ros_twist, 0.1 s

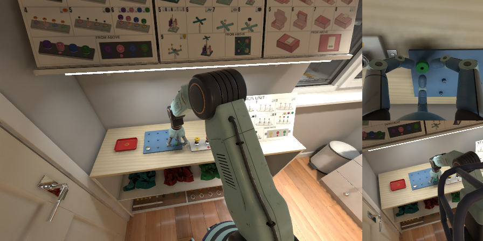R 508 -11 28, 1 0 -100, 73 68 0, 35, tips 0 -26 132, 22 12 132, -22 12 132. Base. Head -25 42. Camera 48 175 666, 67 -31 -67, -42 -91 0

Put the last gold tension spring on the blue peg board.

twist: {linear: {x: -0.007, y: -0.018, z: 0.129}, angular: {x: 0.00, y: 0.00, z: 0.00}}
gripper: {position: 0.035}
thumb: {thumb_x: 0.000, thumb_y: 0.000, thumb_z: 0.000}
index: {index_x: 0.000, index_y: 0.000, index_z: 0.000}
middle: {middle_x: 0.000, middle_y: 0.000, middle_z: 0.000}
cmd_vel: {linear: {x: 0.000, y: 0.000}, angular: {z: 0.00}}
head: {pan: 0.00, tilt: 0.00}
